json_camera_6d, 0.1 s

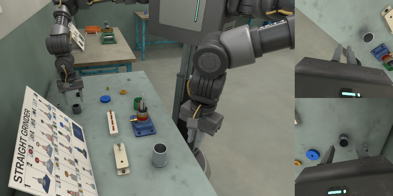R -368 14 929, -2 83 56, -90 23 -38, 60. L 147 134 573, -2 83 55, -72 -39 57, 17. Base. Camera 607, 2 -83 -55
{"right": {"position": [-0.368, 0.014, 0.929], "rotation": [0.445, 0.505, -0.739, -0.895, 0.232, -0.380], "gripper": 0.060}, "left": {"position": [0.147, 0.134, 0.573], "rotation": [-0.692, 0.389, -0.608, -0.722, -0.394, 0.569], "gripper": 0.017}, "base": [0.000, 0.000, 0.000]}

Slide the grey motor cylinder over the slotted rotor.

{"right": {"position": [-0.368, 0.022, 0.936], "rotation": [0.445, 0.505, -0.740, -0.895, 0.231, -0.380], "gripper": 0.060}, "left": {"position": [0.148, 0.134, 0.573], "rotation": [-0.692, 0.389, -0.608, -0.722, -0.395, 0.569], "gripper": 0.017}, "base": [0.000, 0.000, 0.000]}
